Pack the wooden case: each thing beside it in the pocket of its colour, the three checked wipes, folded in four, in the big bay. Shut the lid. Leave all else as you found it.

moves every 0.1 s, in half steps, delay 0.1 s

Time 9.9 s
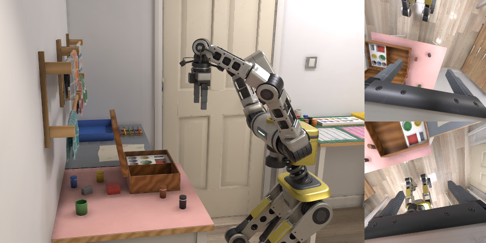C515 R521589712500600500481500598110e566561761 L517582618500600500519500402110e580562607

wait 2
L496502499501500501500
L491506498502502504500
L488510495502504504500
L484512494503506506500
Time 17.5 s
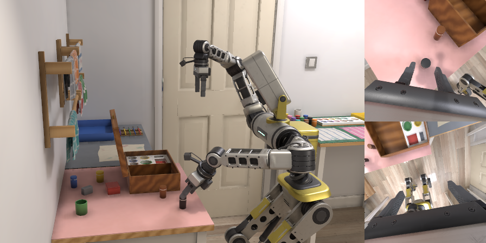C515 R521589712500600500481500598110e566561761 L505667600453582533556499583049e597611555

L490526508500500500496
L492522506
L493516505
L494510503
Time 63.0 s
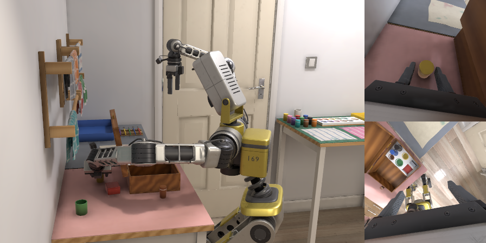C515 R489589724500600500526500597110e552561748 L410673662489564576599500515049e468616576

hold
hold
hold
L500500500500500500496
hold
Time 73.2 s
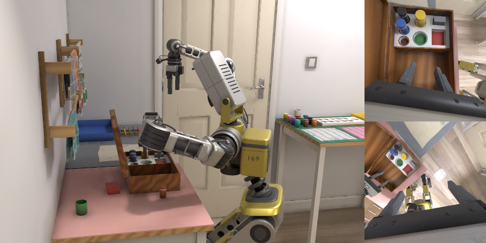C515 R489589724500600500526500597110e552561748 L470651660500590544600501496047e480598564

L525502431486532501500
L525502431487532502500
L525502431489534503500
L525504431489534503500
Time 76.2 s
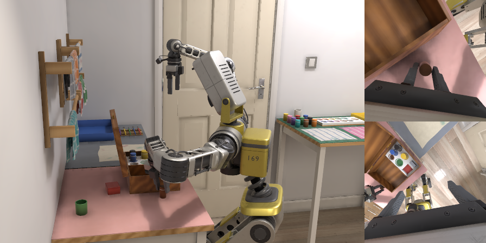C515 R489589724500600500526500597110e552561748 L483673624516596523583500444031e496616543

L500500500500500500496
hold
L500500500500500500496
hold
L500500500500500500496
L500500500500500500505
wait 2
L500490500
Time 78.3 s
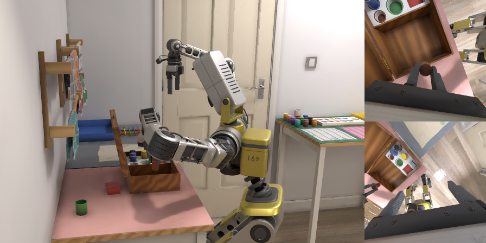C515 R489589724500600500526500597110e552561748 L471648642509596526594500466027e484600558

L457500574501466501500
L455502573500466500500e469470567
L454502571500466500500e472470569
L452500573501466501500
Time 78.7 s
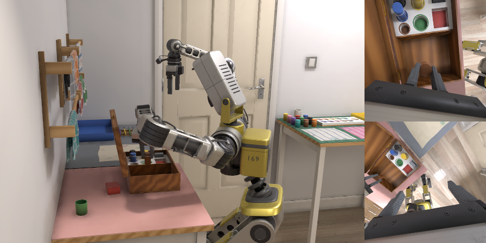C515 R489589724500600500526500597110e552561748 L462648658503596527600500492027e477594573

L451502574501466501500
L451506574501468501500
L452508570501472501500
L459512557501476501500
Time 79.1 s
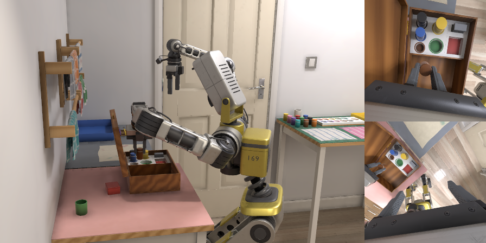C515 R489589724500600500526500597110e552561748 L451649675496596527599500515027e471591590

L467516545500482500500
L477522531500488500500
L487524520500494500500
L495526512
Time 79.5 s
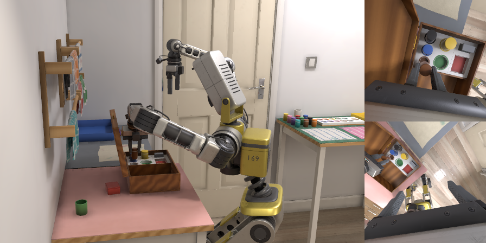C515 R489589724500600500526500597110e552561748 L446653682493596527597500525027e469593599

L497524506501498501500
L500518503
L500512500500500500500
L500506500
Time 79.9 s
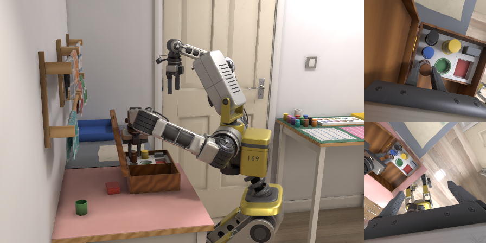C515 R489589724500600500526500597110e552561748 L446658683493596527597500526027e468595599

hold
L500500500
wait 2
L500502500
L500504500
L500508500e502496504
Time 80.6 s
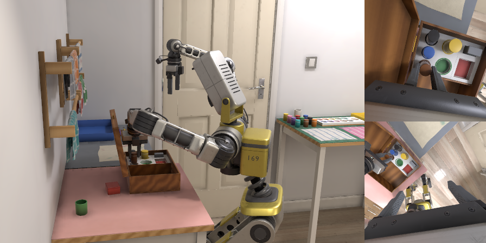C515 R489589724500600500526500597110e552561748 L446658683493596527597500526027e468595599

L500510500
L501510499
L501512499
L500510500
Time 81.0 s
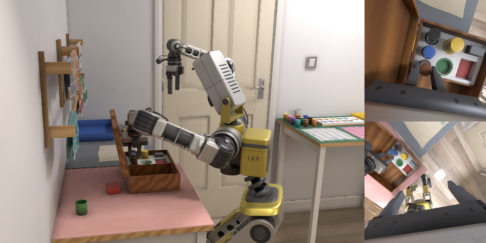C515 R489589724500600500526500597110e552561748 L446661683493596527597500526027e468595600

L500508500499500499500
L500504500
hold
hold
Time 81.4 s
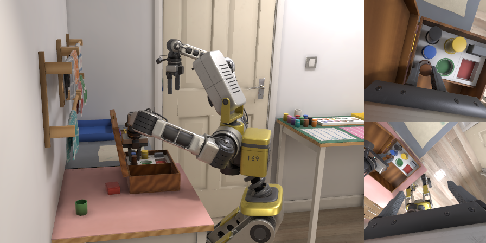C515 R489589724500600500526500597110e552561748 L446662683493596526597500526027e468595600

L500500500500500500510
L500500500500500500507
hold
hold
hold
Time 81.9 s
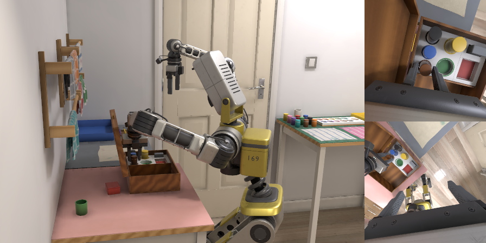C515 R489589724500600500526500597110e552561748 L446662683493596526597500526034e468595600

hold
L500492500
L500482497
L501474493501500501500
L505470488501500501504
L513470480504500501500
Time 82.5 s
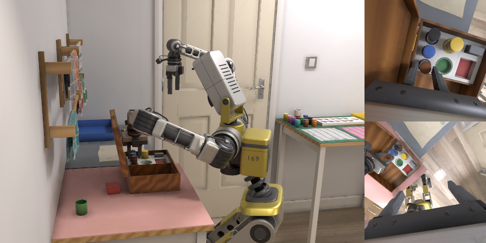C515 R489589724500600500526500597110e552561748 L446658682493596527597500526034e469593598

L518472468507500501514
L528478452511500502500
L536484440514498505510
L539490430517500505500
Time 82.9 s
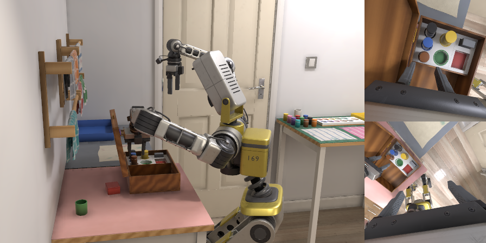C515 R489589724500600500526500597110e552561748 L451652674491594533597500526059e473592583

L538496423520500505500
L532502418520500505500e554534387
L526504415517500505504
L522506414517500505500
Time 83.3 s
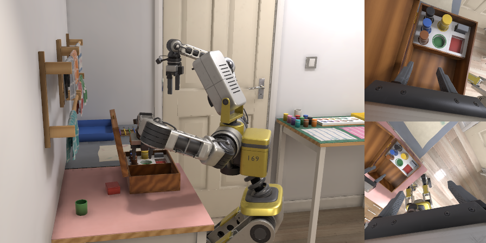C515 R489589724500600500526500597110e552561748 L459651656487587547596500526063e484600558

L516508412517500505500
L514510410517500505500
L513510412517500505504
L506510416516500504500
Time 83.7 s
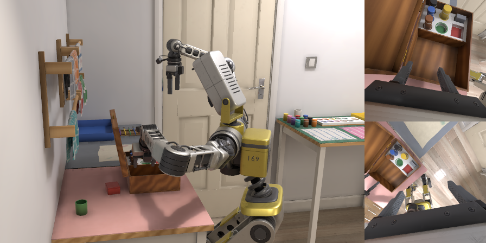C515 R489589724500600500526500597110e552561748 L462653637483579558596501526067e505618538

L495514422516498504500
L477518433517496505500
L459524447516494504500
L442528463514492505500
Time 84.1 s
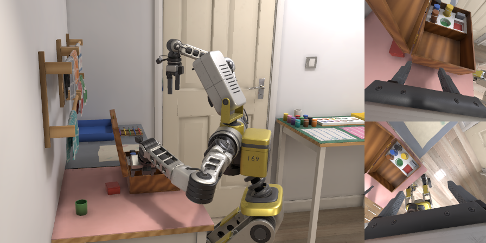C515 R489589724500600500526500597110e552561748 L459656621479570568596501528067e520630532

L431532475513490504500
L431534486510490504500
L435534497507492504500
L445532512506496503500
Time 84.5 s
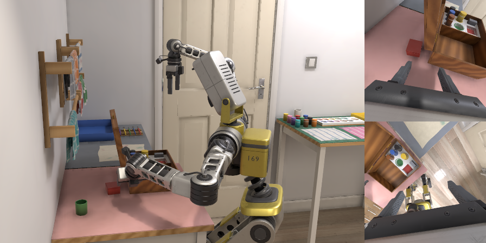C515 R489589724500600500526500597110e552561748 L445664617473563573594500535067e516627533

L454530523
L466526526501498501500
L474522522
L484516518
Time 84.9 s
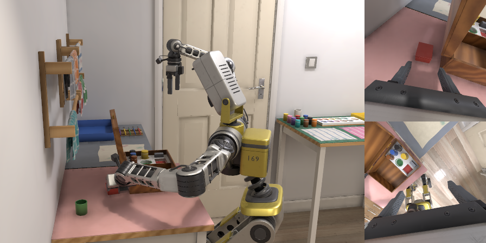C515 R489589724500600500526500597110e552561748 L436670621471561574593500536067e506623537

L491508510
L496504504
hold
hold
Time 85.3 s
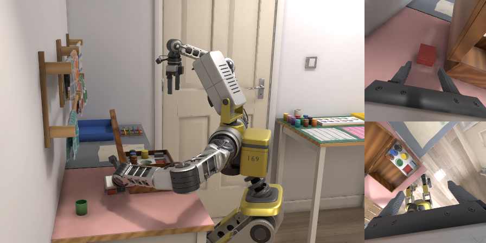C515 R489589724500600500526500597110e552561748 L434672623471561574593500536067e504623538

hold
L496502507
L494504513
L491508519499500499500
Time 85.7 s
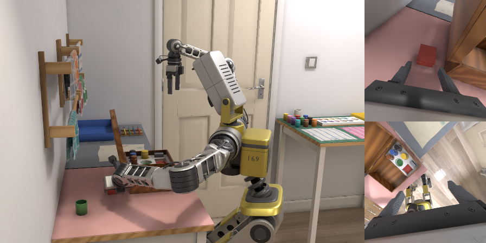C515 R489589724500600500526500597110e552561748 L433672625471561574593500536067e503622539

L490510523499500499497
L490510526
L490508526
L490504523
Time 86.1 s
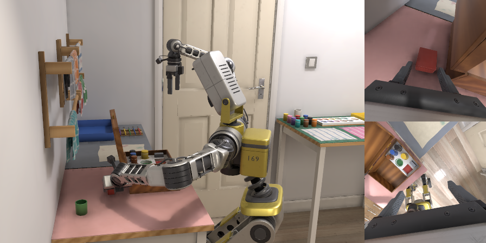C515 R489589724500600500526500597110e552561748 L431674630472562573593500536064e497621542

L491504522
L494504516500502500500
L496502507
L499500504
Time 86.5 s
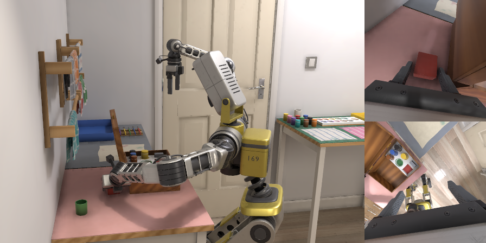C515 R489589724500600500526500597110e552561748 L430675634472562573594500535064e493620544

hold
L500500500
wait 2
L500500500500500500495
hold
